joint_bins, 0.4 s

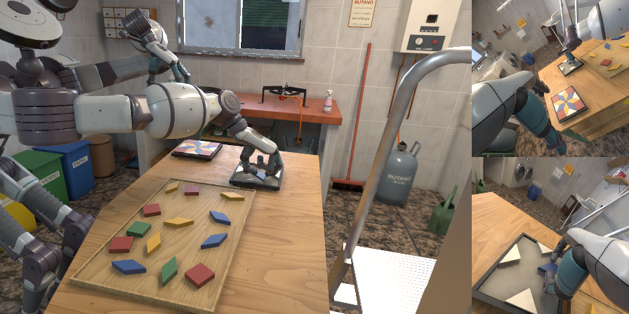R joints 133 20 -99 77 61 -66 68, 961 16 25, 6 0 -100, 100 -3 6, 12, tips 25 34 134, 26 78 136, 9 56 78. L joints 142 66 -68 136 86 -98 68, 550 220 244, 0 0 -100, -100 0 0, 119, tips 22 14 152, 30 -130 154, 6 -130 154. Torso joints 282. Camera 1055 -839 445, -19 90 -38, 97 22 4

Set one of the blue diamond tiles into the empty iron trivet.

130 128 124 128 130 131 130 0 128 128 128 128 128 128 128 128 128 129 128 128 128 129 127 128 255 128 128 128 128 128 128 128 128 128 126
